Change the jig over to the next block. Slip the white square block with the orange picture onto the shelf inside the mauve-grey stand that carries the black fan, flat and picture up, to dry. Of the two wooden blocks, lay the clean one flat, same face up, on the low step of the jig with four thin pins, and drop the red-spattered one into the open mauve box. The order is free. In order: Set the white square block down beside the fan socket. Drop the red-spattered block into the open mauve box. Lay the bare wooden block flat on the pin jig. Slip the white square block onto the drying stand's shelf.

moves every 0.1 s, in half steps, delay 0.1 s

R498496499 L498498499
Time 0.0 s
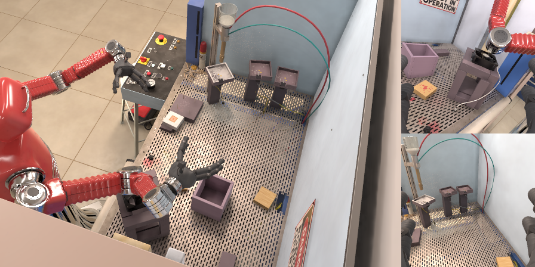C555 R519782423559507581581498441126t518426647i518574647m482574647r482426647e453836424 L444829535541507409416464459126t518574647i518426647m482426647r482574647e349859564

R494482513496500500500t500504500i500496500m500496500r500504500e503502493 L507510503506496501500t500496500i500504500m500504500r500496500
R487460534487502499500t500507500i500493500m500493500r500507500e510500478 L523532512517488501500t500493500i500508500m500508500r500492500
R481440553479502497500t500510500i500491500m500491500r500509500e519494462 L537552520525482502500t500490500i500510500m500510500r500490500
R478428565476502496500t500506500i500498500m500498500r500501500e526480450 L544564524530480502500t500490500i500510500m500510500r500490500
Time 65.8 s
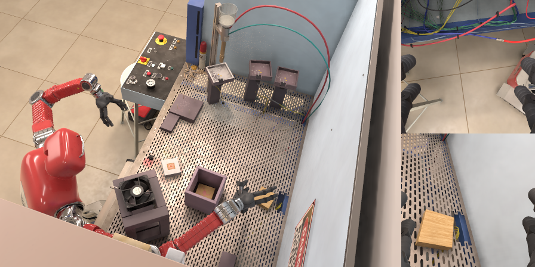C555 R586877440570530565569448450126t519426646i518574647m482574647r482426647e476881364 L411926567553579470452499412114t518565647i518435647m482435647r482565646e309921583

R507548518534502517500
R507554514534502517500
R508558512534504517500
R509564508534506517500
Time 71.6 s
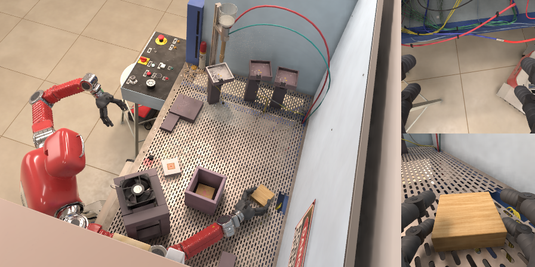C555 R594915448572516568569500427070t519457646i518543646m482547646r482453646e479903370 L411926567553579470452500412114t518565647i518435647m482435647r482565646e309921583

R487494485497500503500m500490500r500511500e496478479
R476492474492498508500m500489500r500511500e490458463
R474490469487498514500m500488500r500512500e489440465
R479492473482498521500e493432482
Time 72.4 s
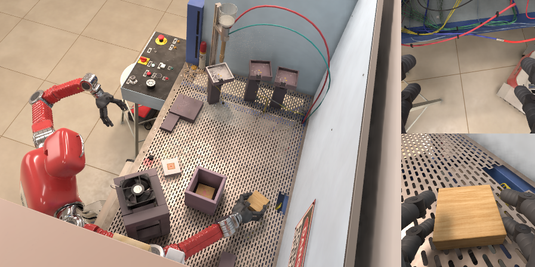C555 R587914439565541564570500429070t519457646i518543646m482546647r482454647e476885364 L411926567553579470452499412114t518565647i518435647m482435647r482565646e309921583

R477494473479498523500m500485498r500515499
R473494471479498523500
R472494468478498521500m500484498r500516498
R472496464478498521500
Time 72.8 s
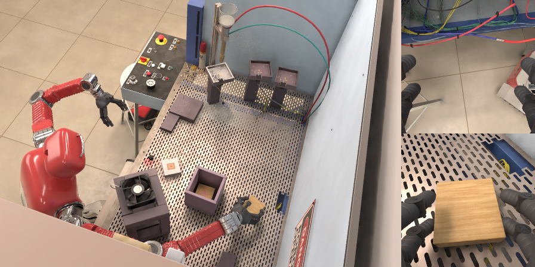C555 R582914432555562556571500430070t519457646i518543646m482546646r482454647e475876364 L411926567553579470452499412114t518565647i518435647m482435647r482565646e309921583

R468498462477498523500r500517498
R468498464478498521500m500483498
R472496468481498518500r500518498
R479496473487498514500t500497500i500503500m500484499r500516499
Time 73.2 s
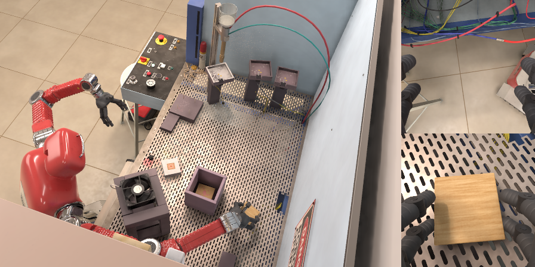C555 R575915425544577546572500431070t519457646i518543646m482546646r482454646e474872365 L411926567554579470452499412114t518565647i518435647m482435647r482565646e309921583

R489498486t500494500i500506500m500488500r500512500
R495498496497500503500t500491500i500509500m500492501r500508501
Rt500490500i500511500m500497501r500503501
R497496501t500492500m500500501r500501501
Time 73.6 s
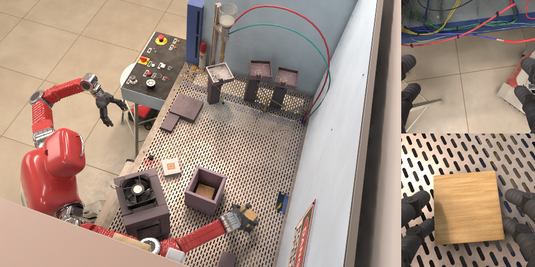C555 R574915423541580544572500431085t519449647i518550647m482547647r482453647e474871365 L411926567553579470452500412114t518565647i518435647m482435647r482565646e309921583

Ri500505500m500502501r500499501
Rm500503501r500497501
Rm500504500r500495500
Rm500506499r500493499
Rm500506499r500493499
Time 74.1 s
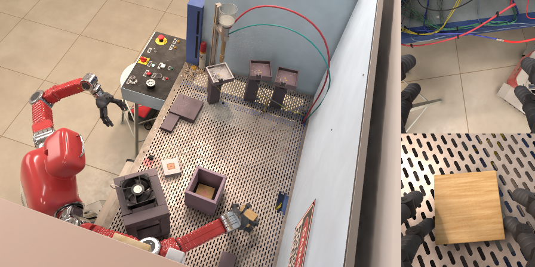C555 R574915423541580544572500431097t519443647i518556647m482550648r482450648e474871365 L411926567553579470452499412114t518565647i518435647m482435647r482565646e309921583

Rm500505499r500495499
hold
hold
hold
R506496507507496494500t500503500i500498500m500498500r500501500
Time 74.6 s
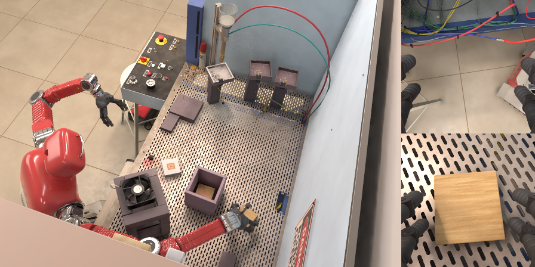C555 R574915423541580544572500431097t519443647i518556647m482557647r482443647e474871365 L411926567553579470452499412114t518565647i518435647m482435647r482565646e309921583

R513498515511492490500t500502500r500502500
R515500515511492490500t500501500i500499500
R511498514510492491500
R505496509507496494500
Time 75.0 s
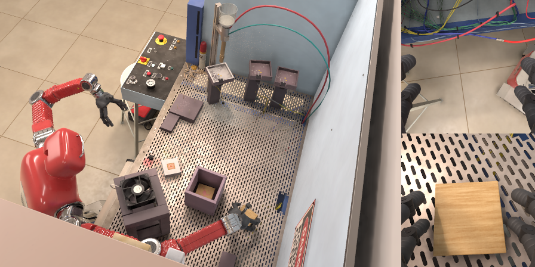C555 R576916426543575550575500434094t519445647i518555647m482555647r482445647e475874365 L411926567553579470452499412114t518565647i518435647m482435647r482565646e309921583

hold
R500496500501500498500
Rt500501500i500498500m500498500r500501500
Rt500504500i500495500m500495500r500505500
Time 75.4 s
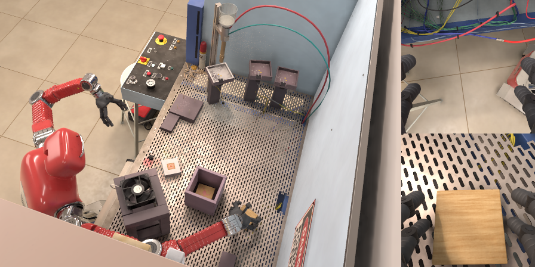C555 R577915427544572553576500436094t519445647i518555647m482555647r482445647e475875365 L411926567554579470452499412114t518565647i518435647m482435647r482565646e309921583

Rt500507500i500492500m500492500r500508500
Rt500510500i500495500m500495500r500510500
Ri500495500m500495500r500505500
Ri500495500m500495500r500499500
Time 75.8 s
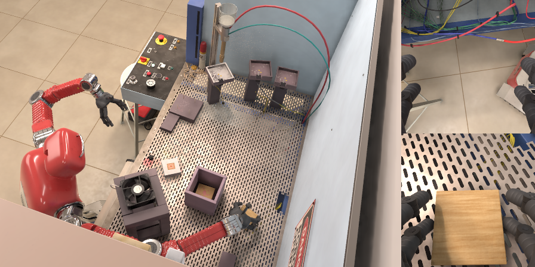C555 R577915427544572553576500436078t519454647i518548647m482548647r482453647e475875365 L411926567553579470452499412114t518565647i518435647m482435647r482565646e309921583

Rt500498500i500495500m500499500r500499500
Rt500499500
Rt500501500m500501500
Rt500506500i500490500m500489500r500511500
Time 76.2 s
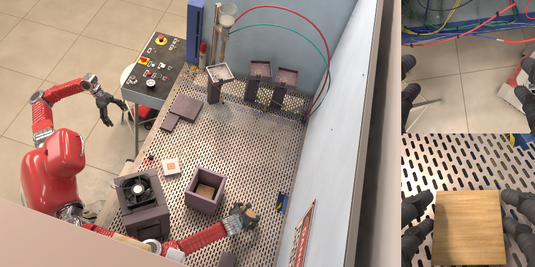C555 R577915427544572553576500436073t519455647i518544647m482547647r482451647e475875365 L411926567553579470452499412114t518565647i518435647m482435647r482565646e309921583

Rt500515499i500477497m500475498r500524498
Rt500520497i500469493m500466494r500534494
Rt500495500i500509500m500497500r500504500
Ri500520503r500504500
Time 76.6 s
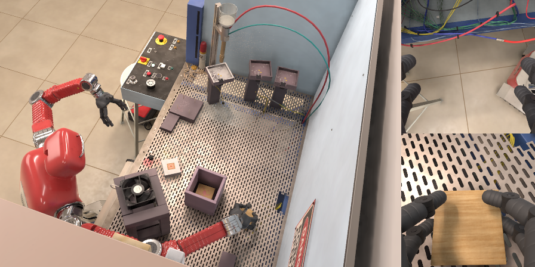C555 R577915427544572553576500436032t519472645i518519643m482545647r482454647e475875365 L411926567553579470452499412114t518565647i518435647m482435647r482565646e309921583

R498494499r500505500
R497486501m500495500r500506500
R495476502r500507500
R493460506m500494499r500508499
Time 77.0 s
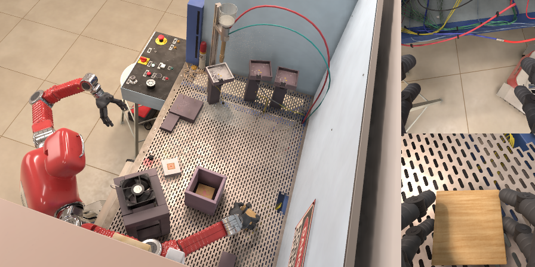C555 R577913427544572553576500436069t519457646i518542647m482547647r482453647e475874365 L411926567553579470452499412114t518565647i518435647m482435647r482565646e309921583

R492446509501500498500m500493499
R490430513503500497500m500492499r500509499e491464505
R486418516503500497500m500491500r500509500e488464503
R481410518503502497500e491462505
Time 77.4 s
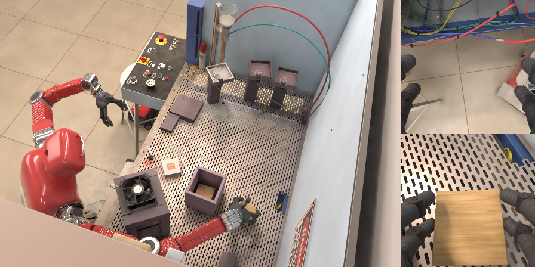C555 R575900430546571554576500435070t519457646i518543647m482547646r482454646e473868366 L411926567553579470452499412114t518565647i518435647m482435647r482565646e309921583

R479412519503500497500m500490500r500510500
R478408521504500495500m500489500
R476406525504500495500m500488500r500511500
R473404527506500496500
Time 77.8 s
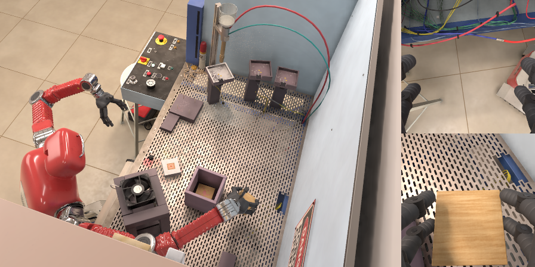C555 R572885434547568555576500435070t519457646i518543647m482547646r482454646e472863366 L411926567553579470452499412114t518565647i518435647m482435647r482565646e309921583

R470406528506500496500m500487500r500512500
R468408528507500494500r500513500
R466408529505500493500m500487499e482460507
R463410530504500495500m500486499r500514499e482458512
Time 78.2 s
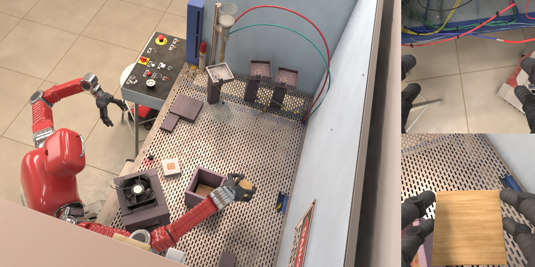C555 R566866440550564558576500435070t519457646i518543647m482546647r482454647e469856368 L411926567553579470452499412114t518565647i518435647m482435647r482565646e309921583

R459410528506500496500r500515499e482460512
R458412527506500496500m500485499
R455416528504500495500r500516499
R452418534503500497500m500484499
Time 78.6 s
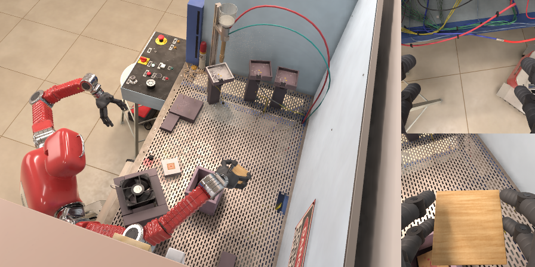C555 R558848446552561561576500435070t519457646i518543647m482546647r482454647e465847370 L411926567553579470452499412114t518565647i518435647m482435647r482565646e309921583

R452424536503500497500r500517498e489476515
R447428540503500497500m500483499
R442432542503498497500r500518498
R435430550m500482499e492482523
